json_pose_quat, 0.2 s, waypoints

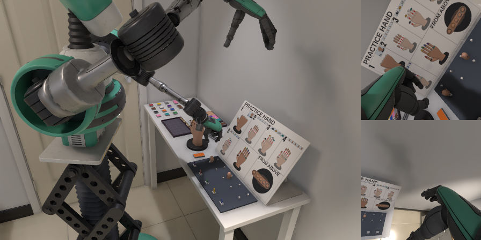R 491 13 630, 0 0 -100, 100 0 0, 96, tips 15 -12 123, 21 106 124, 4 106 125, -13 107 122, -28 104 102. L 439 293 122, -3 24 -97, -99 -14 -1, 13, tips 15 -27 124, 15 -66 125, 7 -43 74, -10 -40 66, -21 -39 59. Base. Camera 336 -772 792, -4 88 -47, 100 5 1
{"right": {"position": [0.491, 0.013, 0.630], "rotation": [0.000, -0.707, -0.707, 0.002], "gripper": 0.096, "thumb": [0.015, -0.012, 0.123], "index": [0.021, 0.106, 0.124], "middle": [0.004, 0.106, 0.125], "ring": [-0.013, 0.107, 0.122], "little": [-0.028, 0.104, 0.102]}, "left": {"position": [0.439, 0.293, 0.122], "rotation": [0.084, -0.749, 0.651, 0.090], "gripper": 0.013, "thumb": [0.015, -0.027, 0.124], "index": [0.015, -0.066, 0.125], "middle": [0.007, -0.043, 0.074], "ring": [-0.010, -0.040, 0.066], "little": [-0.021, -0.039, 0.059]}, "base": [0.000, 0.000, 0.000]}

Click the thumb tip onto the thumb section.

{"left": {"position": [0.444, 0.282, 0.078], "rotation": [0.095, -0.737, 0.663, 0.091]}}
